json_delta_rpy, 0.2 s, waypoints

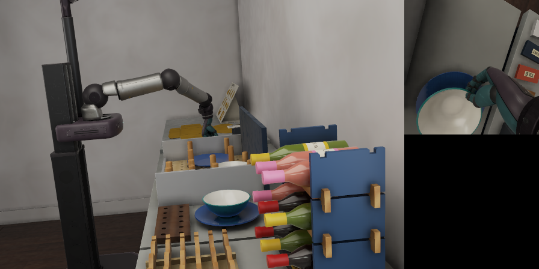R 620 286 67, 64 -23 -74, -69 24 -68, 0, tips 15 38 124, 24 53 125, 7 53 125, -10 41 57, -21 41 52. Base. Camera 498 -1981 556, 2 98 -19, 100 -4 -8

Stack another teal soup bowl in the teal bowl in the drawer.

{"arm": {"position": {"x": 0.2, "y": 0.4, "z": 4.0}, "rotation": {"roll": -0.1, "pitch": -0.1, "yaw": 0.0}, "thumb": {"thumb_x": 0.8, "thumb_y": 15.7, "thumb_z": -5.6}, "index": {"index_x": -1.7, "index_y": -6.8, "index_z": -2.6}, "middle": {"middle_x": -0.9, "middle_y": -7.3, "middle_z": -3.9}, "ring": {"ring_x": -1.0, "ring_y": 0.9, "ring_z": -0.8}, "little": {"little_x": 0.3, "little_y": 0.1, "little_z": -0.3}}, "base": {"forward": 0.0, "left": -0.2, "turn_left": 0.0}}
